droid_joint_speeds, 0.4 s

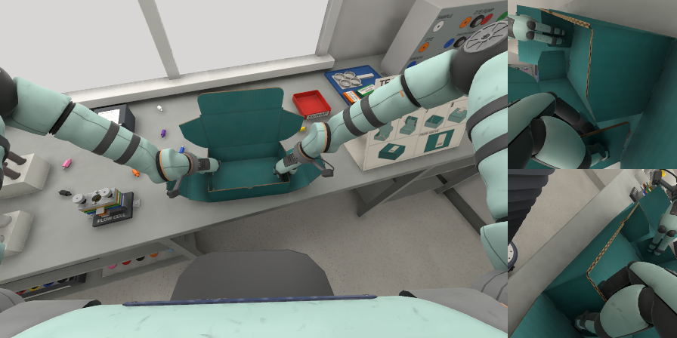R joints 99 41 -133 100 -17 11 84, 411 -114 32, 9 -12 -99, -9 99 -12, 0, tips 12 34 104, 18 43 105, 3 44 105. L joints 94 48 -131 113 -7 -36 82, 453 134 43, 55 15 -82, -15 99 8, 0, tips 13 -33 103, 17 -42 105, 4 -43 104. Torso joints 321. Base. Head -1 55. Camera 90 -2 597, 53 -1 -85, -3 -100 0

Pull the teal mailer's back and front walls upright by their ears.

[-0.01, 0.00, 0.00, -0.01, 0.00, 0.00, 0.00, 1.00, 0.000, 0.000, 0.000, 0.000, 0.000, 0.000, 0.000, 0.000, 0.000, -0.43, 0.11, 0.22, 0.06, -0.33, -0.45, -0.13, 1.00, 0.000, 0.000, 0.000, 0.000, 0.000, 0.000, 0.000, 0.000, 0.000, 0.002, 0.000, 0.000, 0.000, 0.00, 0.00]
